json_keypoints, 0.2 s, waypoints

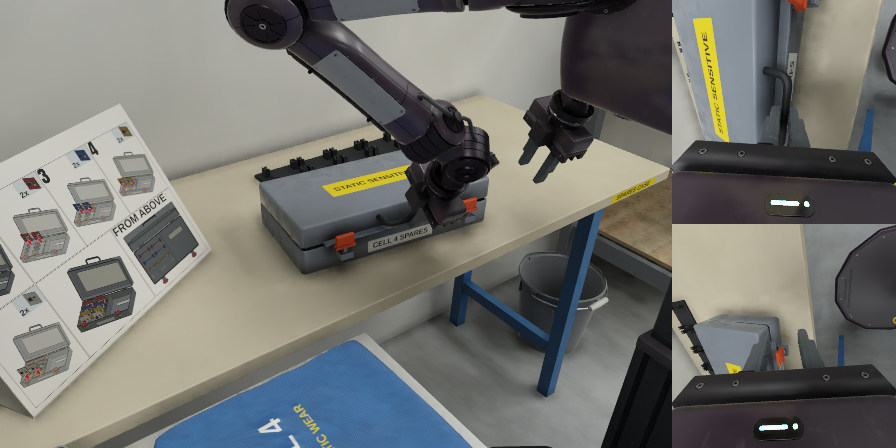R 282 -62 148, 38 -2 -93, -92 6 -38, 35. L 338 157 84, 57 -4 -82, -82 5 -57, 10. Base. Camera -371 738 638, 73 -43 -53, -51 -86 0
{"right": {"points": [236.8, -59.5, 259.3, 307.4, -64.1, 158.6, 256.8, -60.6, 137.8]}, "left": {"points": [270.1, 161.0, 182.6, 325.8, 157.3, 75.3, 350.4, 155.8, 92.3]}, "base": [0.0, 0.0, 0.000]}

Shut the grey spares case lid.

{"right": {"points": [237.3, -59.1, 258.9, 307.9, -63.9, 158.1, 257.3, -60.4, 137.4]}, "left": {"points": [268.3, 161.8, 174.5, 324.7, 158.4, 67.7, 348.1, 156.8, 83.9]}, "base": [-0.1, 0.1, 0.000]}
